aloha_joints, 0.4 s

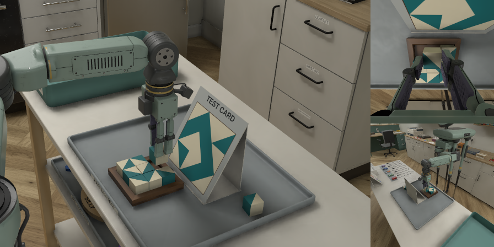R joints -82 107 91 88 73 89 -10, 671 330 107, 1 0 -100, 6 -100 0, 34. Torso joints 619. Base. Camera 224 -618 828, 41 74 -53, 89 -46 4
[-1.433, 1.872, 1.583, 1.544, 1.269, 1.562, -0.172, 0.29, 0.619, 0.000, 0.000, 0.000]

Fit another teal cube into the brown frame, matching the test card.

[-1.431, 1.853, 1.608, 1.566, 1.292, 1.538, -0.188, 0.00, 0.619, 0.000, 0.000, 0.000]
